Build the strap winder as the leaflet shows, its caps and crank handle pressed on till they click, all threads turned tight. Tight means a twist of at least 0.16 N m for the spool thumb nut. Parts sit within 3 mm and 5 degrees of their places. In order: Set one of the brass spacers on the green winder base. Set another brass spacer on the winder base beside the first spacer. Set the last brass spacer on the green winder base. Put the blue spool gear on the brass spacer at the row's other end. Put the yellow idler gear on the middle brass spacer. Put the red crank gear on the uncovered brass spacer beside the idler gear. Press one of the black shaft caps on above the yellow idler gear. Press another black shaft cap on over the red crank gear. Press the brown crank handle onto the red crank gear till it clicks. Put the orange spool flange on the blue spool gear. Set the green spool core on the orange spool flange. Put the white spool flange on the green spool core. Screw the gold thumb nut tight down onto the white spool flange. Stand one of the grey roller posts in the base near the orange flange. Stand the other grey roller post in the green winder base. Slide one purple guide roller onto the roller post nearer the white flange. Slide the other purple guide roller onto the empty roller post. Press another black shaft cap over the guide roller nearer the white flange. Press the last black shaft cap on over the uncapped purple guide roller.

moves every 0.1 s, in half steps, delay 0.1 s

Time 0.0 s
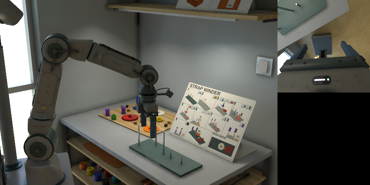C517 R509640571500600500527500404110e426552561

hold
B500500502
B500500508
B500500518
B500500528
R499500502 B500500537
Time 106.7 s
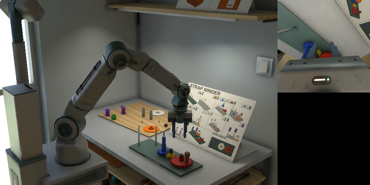C517 R547673630500600500600500490040e478567598

R459514631502526501500
R454512628502526501500
R446512625500528500500
R440512624501528498500
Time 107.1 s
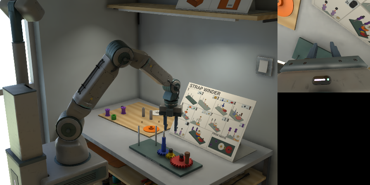C517 R538676658500600500596500471040e480568612

R435514620501528498500e494508563
R433514615500528500500
R437518608502528501500
R442520597502526501500
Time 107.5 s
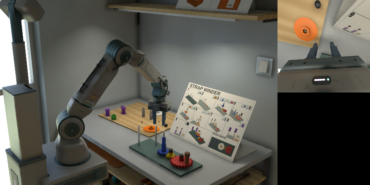C517 R525679683500600499588500452040e478570626

R456524570500516500500
R473524545500506500500
R488516521
hold
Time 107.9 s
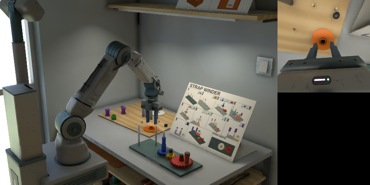C517 R517684697500600500583500444040e477573637

hold
hold
hold
hold
R500514500
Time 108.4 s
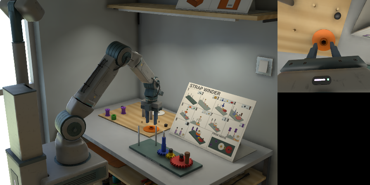C517 R517684697500600500583500444040e478573637

R500530500
R500536500
R502532501
R500520500
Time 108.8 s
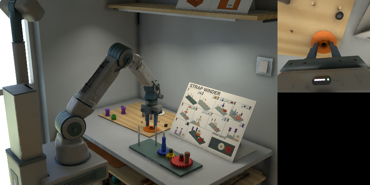C517 R517690697500600500583500444040e479575639

hold
hold
R500498500500500500495
hold
